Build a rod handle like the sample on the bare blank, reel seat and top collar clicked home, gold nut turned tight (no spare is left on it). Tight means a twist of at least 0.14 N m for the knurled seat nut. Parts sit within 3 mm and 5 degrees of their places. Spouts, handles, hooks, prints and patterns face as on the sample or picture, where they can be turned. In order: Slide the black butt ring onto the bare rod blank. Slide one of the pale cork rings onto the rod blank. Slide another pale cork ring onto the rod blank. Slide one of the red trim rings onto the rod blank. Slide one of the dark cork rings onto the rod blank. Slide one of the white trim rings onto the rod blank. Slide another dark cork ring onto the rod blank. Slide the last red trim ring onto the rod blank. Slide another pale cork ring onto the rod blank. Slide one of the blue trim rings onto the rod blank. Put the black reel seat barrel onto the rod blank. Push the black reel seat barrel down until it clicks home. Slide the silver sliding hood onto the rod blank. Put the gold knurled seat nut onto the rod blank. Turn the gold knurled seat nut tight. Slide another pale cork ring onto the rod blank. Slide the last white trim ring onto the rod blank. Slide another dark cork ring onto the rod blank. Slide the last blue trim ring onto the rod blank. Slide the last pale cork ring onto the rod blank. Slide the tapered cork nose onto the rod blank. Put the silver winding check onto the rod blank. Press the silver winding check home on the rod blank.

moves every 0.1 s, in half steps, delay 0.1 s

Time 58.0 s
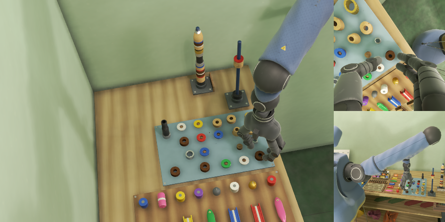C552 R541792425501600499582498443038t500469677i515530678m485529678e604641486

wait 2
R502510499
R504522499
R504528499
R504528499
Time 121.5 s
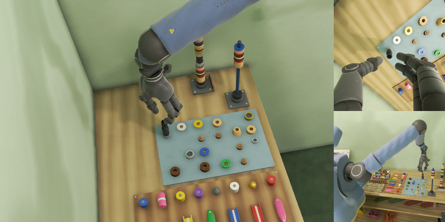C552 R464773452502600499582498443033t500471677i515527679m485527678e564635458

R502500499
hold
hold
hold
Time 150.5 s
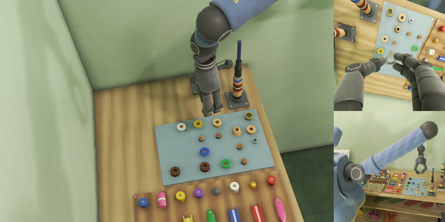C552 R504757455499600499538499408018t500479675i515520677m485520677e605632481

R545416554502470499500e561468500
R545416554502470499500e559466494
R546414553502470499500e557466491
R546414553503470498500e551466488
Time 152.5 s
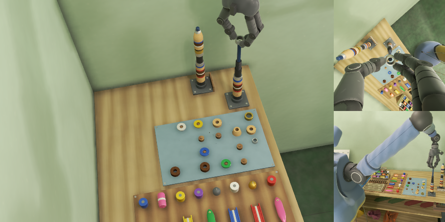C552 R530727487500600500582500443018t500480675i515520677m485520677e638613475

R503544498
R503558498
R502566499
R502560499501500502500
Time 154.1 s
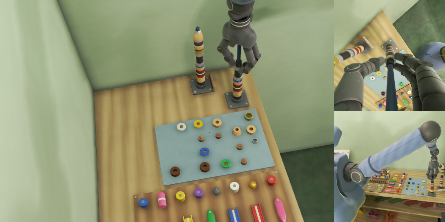C552 R530758488500600500582500443023t500477676i515523677m485522677e633630487

Rt500493500i500506500m500507500
Rt500494501i500505501m500505501
Rm500504501
hold
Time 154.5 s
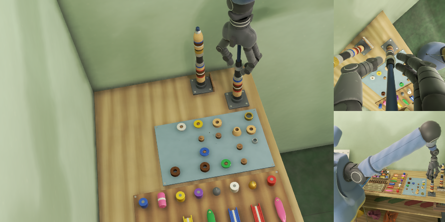C552 R530758488500600500582500443036t500470676i515529678m485529678e633630487

Ri500501500
Rt500499500
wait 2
R500476497
R496460488
R484466457
R480486426500498500500m500499500
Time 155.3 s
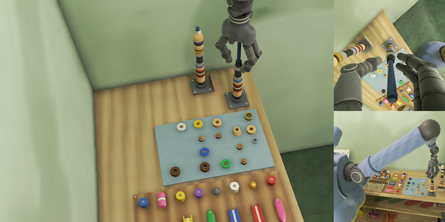C552 R529753486500600500582500443038t500469676i515529678m485529678e633628485

R509512417500492500500t500504499i500497499m500497499
R543532425499484498500t500501500i500499500m500499500
R555558441499480498500t500504499i500497499m500497499
R545580460499480498500t500499501i500500501m500501501
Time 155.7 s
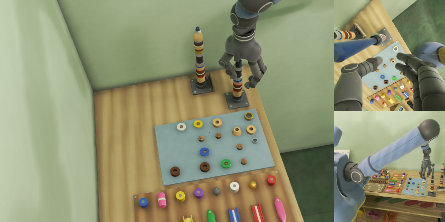C552 R534760469501600500587500452034t500471676i515528678m485527678e633629486

R527596476497482500500m500501500e483550526
R514602489497486500500t500499501
R506596495500488500500
R503584498500490500500
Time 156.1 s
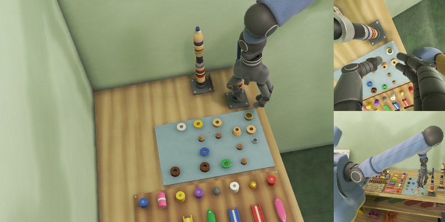C552 R538779466501600499592498461035t500470677i515528678m485528678e629637490

R503560498
R503536498501498502500
R503516498
hold
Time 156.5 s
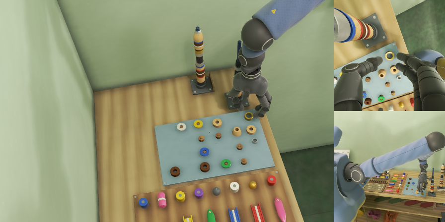C552 R538791465502600500593498465035t500471677i515528678m485528678e624646494

hold
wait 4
R502508499
R502520499
R502528499
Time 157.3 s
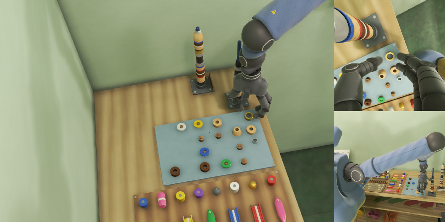C552 R538792466501600500593499465035t500471677i515528678m485528678e624647494

R503526500
R503522500
R502516499
hold
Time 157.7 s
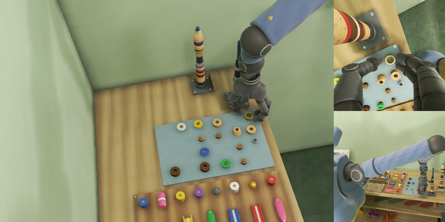C552 R538799466501600500593499464035t500471677i515528678m485528678e622652496

R503502498t500504500i500495499m500496500
Rt500505500i500494499m500489500
Ri500494500
Rt500505500i500495500m500495500
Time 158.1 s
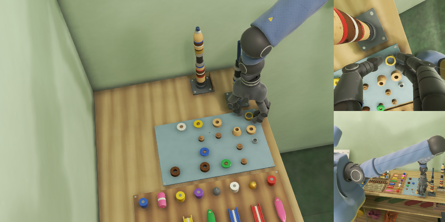C552 R537799466501600500593499464030t500473677i515525678m485525678e622652496

Rt500505500i500496500m500497500
Rt500505500i500496500
Rt500501499i500499500m500499500
Rt500506498i500496499m500496499
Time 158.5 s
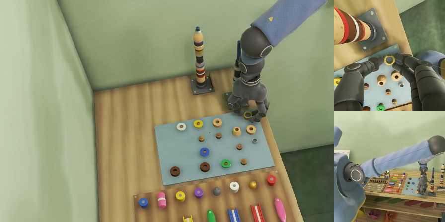C552 R537799466500600500593500464022t500475677i515520678m485519678e622652496

Rt500511496i500493497m500492497
Rt500515495i500491496m500490496
hold
Ri500491497
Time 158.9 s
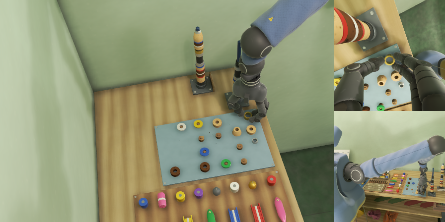C552 R537799466500600500593500464019t500476676i515519677m485517677e622652496

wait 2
R503498498
hold
R503494498
R503490498
R502486499
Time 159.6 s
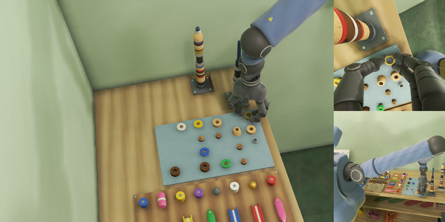C552 R538799466501600500593499464018t500477676i515519677m485517677e622652496

R502484499
R502480499
R502476499
R502468499
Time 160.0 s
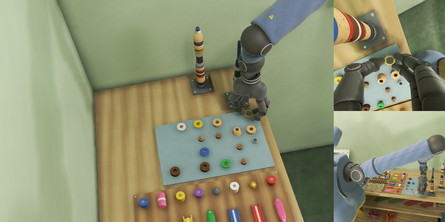C552 R538796466501600500593499464018t500477676i515519677m485517677e623649495

R500460500500502500500
R498446504500504500500
R498434507500504500500e519462485
R497416512500506500500e522452480
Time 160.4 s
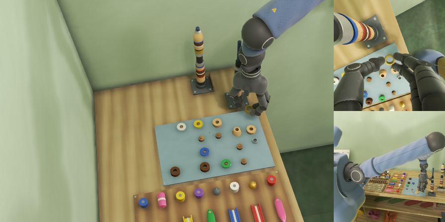C552 R537787467501600500593499463018t500477676i515519677m485517677e627642493

R496402514500508500500e528450478
R494394515500508500500e530450477
R495396517500508500500e526452475
R495394517500510500500
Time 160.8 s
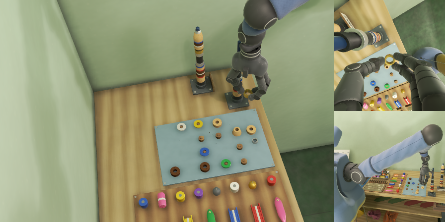C552 R536769470500600500591499458018t500477676i515519677m485517677e632633488

R496394514500510500500
R496394514502508499500
R494394515502508499500
R494394518500508500500
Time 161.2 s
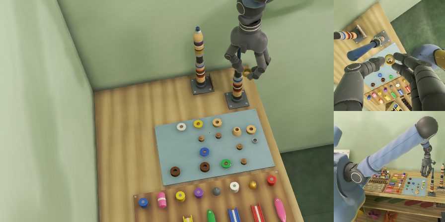C552 R535744474500600500588500452018t500477676i515519677m485517677e640619480

R493400523500508500500
R490420539500510500500
R484444551500510500500
R484474548500508500500
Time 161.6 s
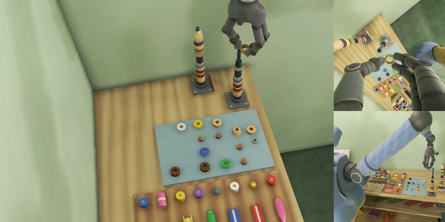C552 R532725481500600500584500446018t500477676i515519677m485517677e640612474

R488494533
R497500515503502500500
hold
hold
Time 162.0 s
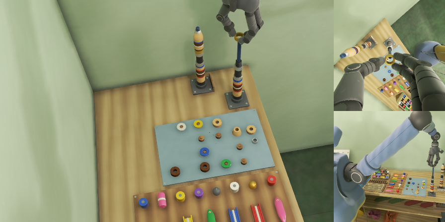C552 R530723487500600499582500443018t500477676i515519677m485517677e638612474

hold
R500510497
R501522494
R501524494
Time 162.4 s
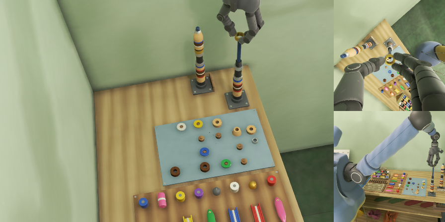C552 R530724487500600500582500443018t500477676i515519677m485517677e638612474

R502522496
R503534498
R503552498
R503566498
